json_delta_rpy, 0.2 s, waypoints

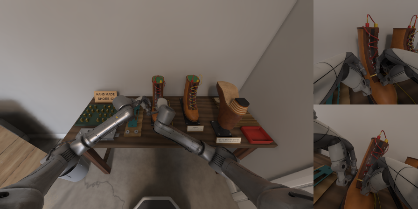R 679 -2 96, 43 20 -88, 90 -10 42, 0, tips 19 45 123, 19 58 125, 7 48 73, -11 45 65. L 677 46 100, 6 -60 -80, -99 8 -13, 5, tips 17 -35 122, 19 -66 124, 7 -46 80, -11 -43 71. Base. Head 0 42. Camera 139 1 617, 74 0 -67, 0 -100 0

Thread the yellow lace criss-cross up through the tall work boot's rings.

{"right": {"position": {"x": -0.1, "y": 0.0, "z": 0.1}, "thumb": {"thumb_x": 1.0, "thumb_y": 5.5, "thumb_z": -2.1}, "index": {"index_x": 0.8, "index_y": -4.5, "index_z": -2.1}, "middle": {"middle_x": 0.0, "middle_y": 0.1, "middle_z": 0.2}, "ring": {"ring_x": 0.0, "ring_y": 0.0, "ring_z": 0.1}}, "left": {"position": {"x": 2.2, "y": -5.5, "z": -3.3}, "rotation": {"roll": -3.0, "pitch": -9.2, "yaw": 1.0}, "grip": 0.05, "thumb": {"thumb_x": -0.1, "thumb_y": -0.5, "thumb_z": 0.0}, "index": {"index_x": 0.0, "index_y": 0.5, "index_z": -0.1}, "middle": {"middle_x": -0.1, "middle_y": -0.2, "middle_z": -0.4}, "ring": {"ring_x": 0.0, "ring_y": 0.0, "ring_z": 0.1}}, "base": {"forward": -0.1, "left": 0.0, "turn_left": 0.0}}
